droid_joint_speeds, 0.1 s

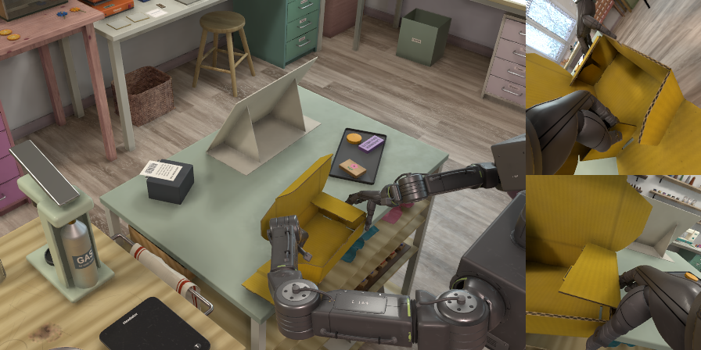R joints 52 56 -69 119 27 -60 91, 531 -157 863, 18 38 -91, 97 -24 9, 81, tips 14 -11 103, 17 92 103, 3 89 105, -10 90 102, -23 86 87. L joints 79 34 -93 83 95 -44 -42, 580 69 845, 21 6 -98, -14 99 3, 0, tips 10 -31 103, 18 -41 105, 3 -42 106, -10 -39 102, -23 -42 91. Torso joints 674. Base. Camera -111 968 2027, 52 -58 -62, -74 -68 1

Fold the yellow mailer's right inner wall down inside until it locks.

[0.00, 0.00, 0.00, 0.00, 0.00, 0.00, 0.00, 0.00, 0.000, 0.000, 0.000, 0.000, 0.000, 0.000, 0.000, 0.000, 0.000, 0.000, 0.000, 0.000, 0.000, 0.000, 0.000, 0.00, 0.00, 0.00, 0.00, 0.00, 0.00, 0.00, 1.00, 0.000, 0.000, 0.000, 0.000, 0.000, 0.000, -0.004, 0.019, -0.006, 0.000, 0.000, 0.000, 0.000, 0.000, 0.000, 0.000, 0.000, 0.000, 0.00]
